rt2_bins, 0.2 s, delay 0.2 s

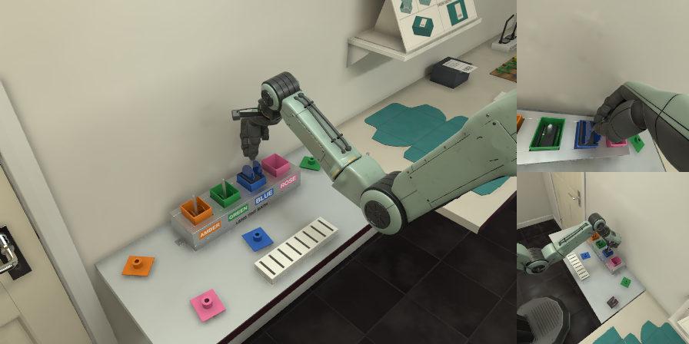R 728 -72 169, 2 13 -99, 87 -49 -5, 0, tips 20 48 148, 31 65 150, 8 63 149, -13 49 73. Base. Camera 34 570 843, 57 -54 -62, -71 -70 -4

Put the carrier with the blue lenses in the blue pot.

0 130 128 127 130 136 128 255 128 128 128 128 128 128 128 128 128 128 128 128 128 128 128
